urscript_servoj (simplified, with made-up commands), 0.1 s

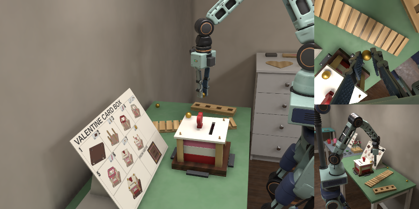R joints 28 25 46 115 -24 48 55, 450 78 1013, 1 0 -100, -39 -92 -1, 23. Torso joints 407. Base. Camera 125 1183 1464, 41 -82 -40, -90 -42 -6
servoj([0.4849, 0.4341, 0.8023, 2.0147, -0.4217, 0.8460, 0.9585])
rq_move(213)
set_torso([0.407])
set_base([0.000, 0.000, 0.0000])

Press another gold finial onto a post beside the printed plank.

servoj([0.4473, 0.3514, 0.8515, 2.0743, -0.3502, 0.8540, 1.0105])
rq_move(255)
